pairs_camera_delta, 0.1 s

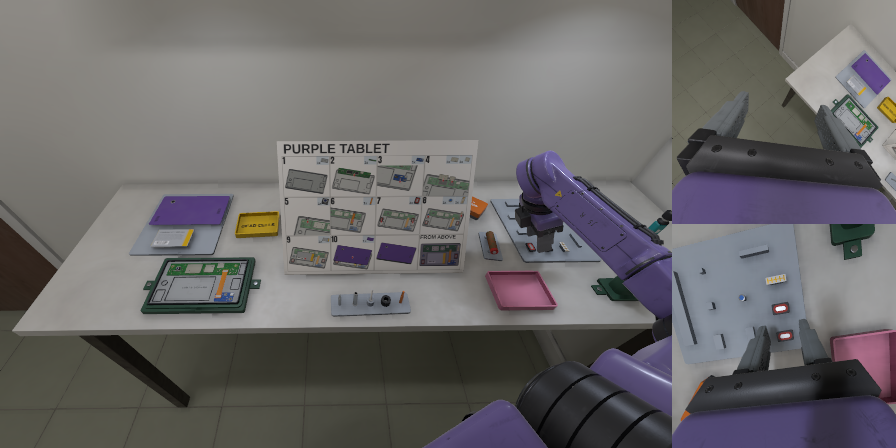R 488 36 736, 41 63 66, 2 72 -70, 42. L -548 93 255, -41 18 89, 77 -46 45, 94. Base. Head -26 46. Camera 600, 0 -70 -72

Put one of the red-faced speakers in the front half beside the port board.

R: position x=+0 y=+3 z=+3 grip=-8 | L: position x=+0 y=+0 z=+0 | base forward=+0 left=+0 turn_left=+0.0
